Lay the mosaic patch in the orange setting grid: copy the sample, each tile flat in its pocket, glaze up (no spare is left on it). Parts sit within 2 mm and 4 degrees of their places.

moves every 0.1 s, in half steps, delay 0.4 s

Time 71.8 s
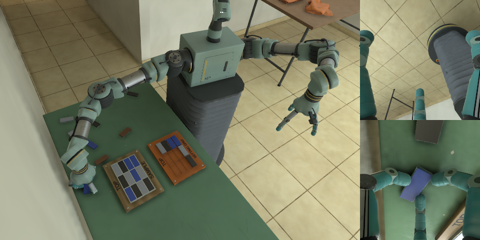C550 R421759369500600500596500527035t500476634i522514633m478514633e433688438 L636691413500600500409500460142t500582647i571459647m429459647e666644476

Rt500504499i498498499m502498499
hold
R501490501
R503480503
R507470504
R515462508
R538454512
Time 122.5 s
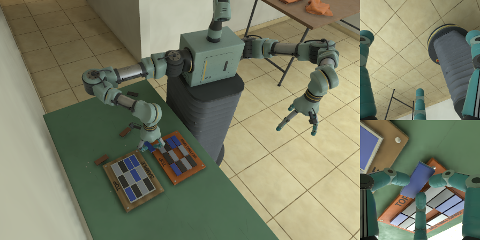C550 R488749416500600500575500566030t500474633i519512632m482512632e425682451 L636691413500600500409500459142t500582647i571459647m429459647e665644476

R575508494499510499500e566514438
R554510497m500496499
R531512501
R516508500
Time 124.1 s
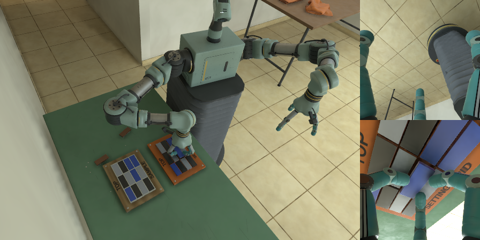C550 R521754413500600500584500555030t500474633i519512632m482511632e451691419 L636691413500600500409500459142t500582647i571459647m429459647e665644476

Rt500496500i504502500m496502500
hold
Ri502501500m498501500
Rt500498500
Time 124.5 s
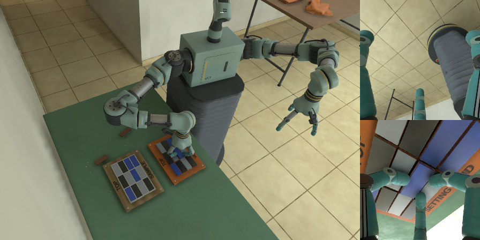C550 R521755413500600500583500555031t500474633i519513632m482512632e451692419 L636691413500600500409500460142t500582647i571459647m429459647e665644476

R500498503
hold
Rt500497500i503501500m496502500
R500490503m494502500
R500482503m494502501
R501468501t500501501i502500501m497501501
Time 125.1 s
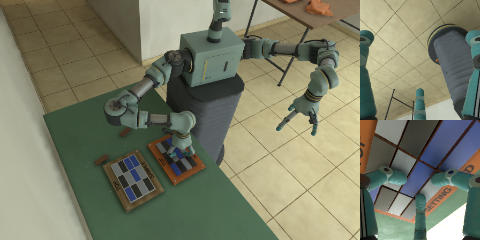C550 R521755413500600500583500555039t500470632i523514632m479514632e451692419 L636691413500600500409500460142t500582647i571459647m429459647e665644476

R503454503t500499503i506503505m495503505
R509434505500498500500t500496508i509505511m492505510
R516416509500494500500t500493509i508505509
R533404514500488500500t500493507
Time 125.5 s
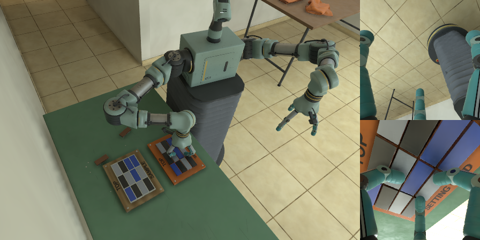C550 R521753413500600500583500555046t500467632i525515632m473515633e451691419 L636691413500600500409500460142t500582647i571459647m429459647e665644476

R549402520500482500500t500494504
R571416525500474500500t500498501
R584434529499468501500
R583458530500468500500t500501499
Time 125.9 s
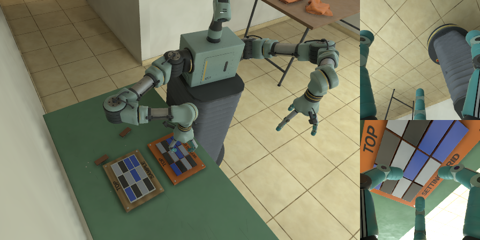C550 R522741413500600500582500557063t500462641i535520642m465520642e452687418 L636691413500600500409500460142t500582647i571459647m429459647e665644476

R570476527500472500500t500501499
R548488521500480500500
R531494514500488500500
R515498508
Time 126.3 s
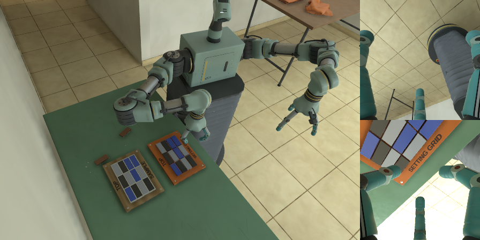C550 R535727418500600500571500570066t500459643i535521643m465521643e465679410 L636691413500600500409500459142t500582647i571459647m429459647e665644476

hold
hold
hold
R500496503
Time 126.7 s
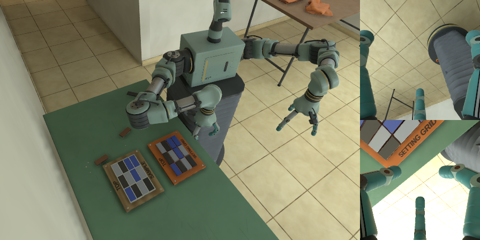C550 R544725421500600500562500578065t500460642i535521643m465521643e477677405 L636691413500600500409500460142t500582647i571459647m429459647e665644476

hold
hold
hold
hold
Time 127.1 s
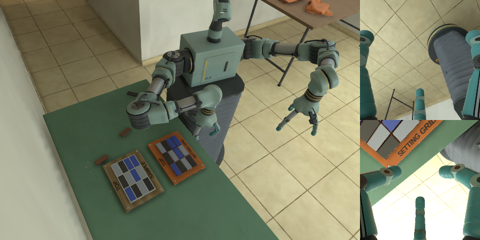C550 R544725421500600500562500578065t500460642i535521643m465521643e478677404 L636691413500600500409500460142t500582647i571459647m429459647e665644476

hold
hold
hold
hold
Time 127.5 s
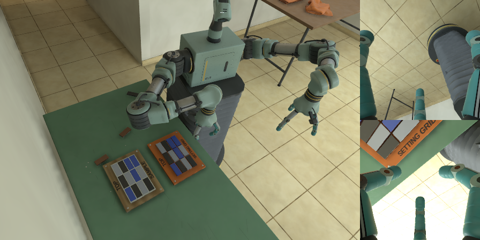C550 R544725421500600500562500578065t500460642i535521643m465521643e478677404 L636691413500600500409500459142t500582647i571459647m429459647e665644476

done
